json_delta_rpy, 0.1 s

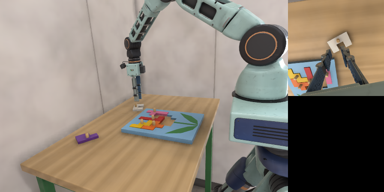R 579 -221 899, -1 0 -100, 16 -99 0, 32. Base. Camera 79 633 1196, 46 -84 -29, -89 -45 -8

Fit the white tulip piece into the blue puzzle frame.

{"arm": {"position": {"x": 6.4, "y": -3.0, "z": -3.5}, "rotation": {"roll": 0.1, "pitch": 0.0, "yaw": 1.0}}}
